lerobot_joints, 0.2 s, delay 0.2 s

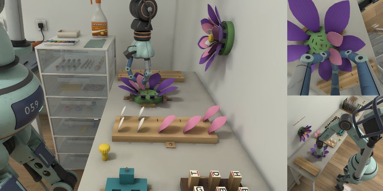R joints -28 33 113 -6 28 -92, 381 220 62, -1 1 -100, -59 81 1, 28, tips 0 -22 146, 19 11 146, -19 11 146. Torso joints 290. Base. Camera 481 -534 365, -10 89 -44, 99 13 3
{"j1.pos": -28.4, "j2.pos": 33.1, "j3.pos": 113.5, "j4.pos": -5.9, "j5.pos": 27.6, "j6.pos": -92.3, "grip.pos": 20, "thumb_x.pos": 0.0, "thumb_y.pos": -22.4, "thumb_z.pos": 146.2, "index_x.pos": 18.5, "index_y.pos": 11.2, "index_z.pos": 146.5, "middle_x.pos": -18.9, "middle_y.pos": 11.3, "middle_z.pos": 146.4, "t1.pos": 290.0, "forward.pos": 0.0, "left.pos": 0.0, "turn_left.pos": 0.0}

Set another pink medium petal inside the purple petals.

{"j1.pos": -29.0, "j2.pos": 32.3, "j3.pos": 113.8, "j4.pos": -6.0, "j5.pos": 28.0, "j6.pos": -91.7, "grip.pos": 20, "thumb_x.pos": 0.0, "thumb_y.pos": -22.1, "thumb_z.pos": 146.3, "index_x.pos": 18.9, "index_y.pos": 11.3, "index_z.pos": 146.5, "middle_x.pos": -19.2, "middle_y.pos": 11.5, "middle_z.pos": 146.6, "t1.pos": 290.0, "forward.pos": 0.0, "left.pos": 0.0, "turn_left.pos": 0.0}
